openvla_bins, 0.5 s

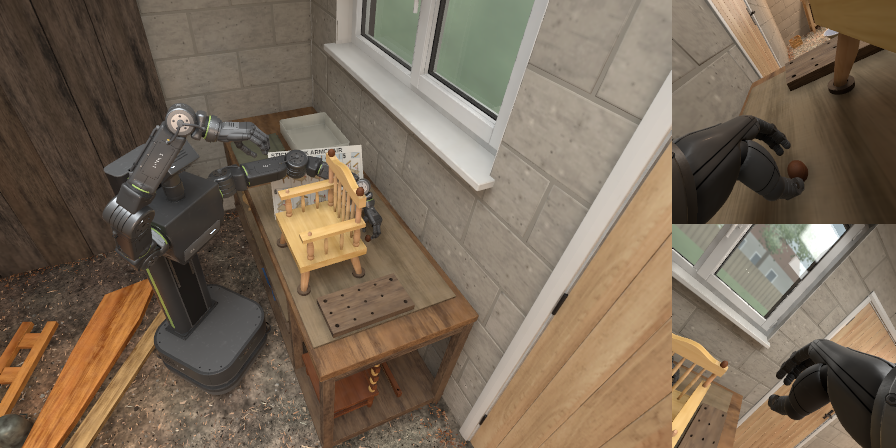R -201 -191 1048, 46 60 66, 87 -44 -20, 21, tips 12 23 104, 18 56 105, 3 57 105, -11 57 102, -23 58 92. L 140 40 1714, -16 81 57, -68 -51 53, 39, tips 13 -14 104, 20 -66 105, 5 -65 106, -8 -34 55, -18 -33 50. Base. Camera 1243, 2 -73 -68

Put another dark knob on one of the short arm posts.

128 128 128 128 128 128 67 128 128 128 128 128 128 128 128 128 128 128 128 128 128 128 128 140 139 129 128 128 125 128 128 128 128 128 128 128 128 128 128 128 128 128 128 128 128 128 128
